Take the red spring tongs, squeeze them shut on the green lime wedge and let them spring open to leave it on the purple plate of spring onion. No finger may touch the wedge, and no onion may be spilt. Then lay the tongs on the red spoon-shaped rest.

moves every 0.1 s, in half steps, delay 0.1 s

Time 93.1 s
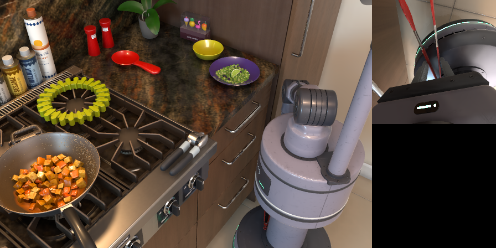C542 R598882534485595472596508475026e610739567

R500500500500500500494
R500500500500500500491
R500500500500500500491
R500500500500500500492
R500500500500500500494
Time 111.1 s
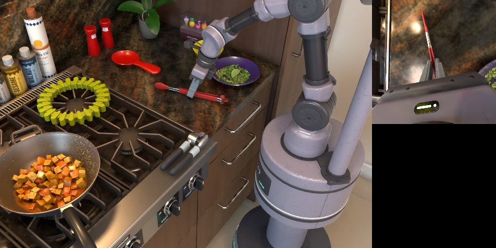C542 R506723541471595510533500594011e584614502

hold
hold
hold
hold
hold
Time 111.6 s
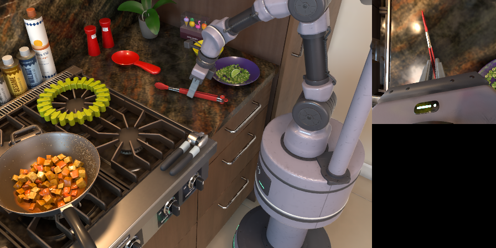C542 R506723541471595510533500594011e584614502

hold
hold
hold
hold
hold
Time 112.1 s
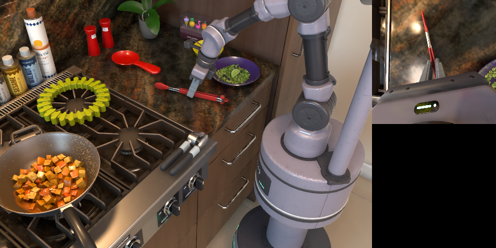C542 R506723541471595510533500594011e584614502

hold
hold
hold
hold
hold
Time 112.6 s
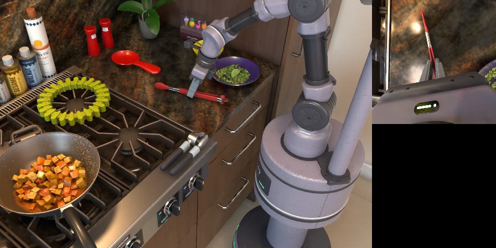C542 R506723541471595510533500594011e584614502

hold
hold
R497480500
R492458504
R478442513500502500500
R464438527
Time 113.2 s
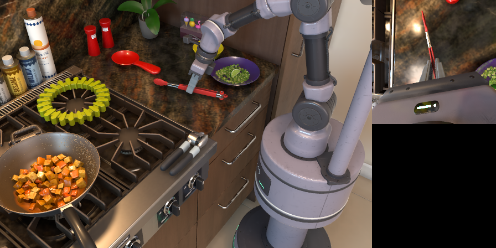C542 R504715542471595511534500594011e585613502

R447458547502504501500
R434480565500508503500
R425494573502510504500
R424498574503508505500
R425500573503508505500
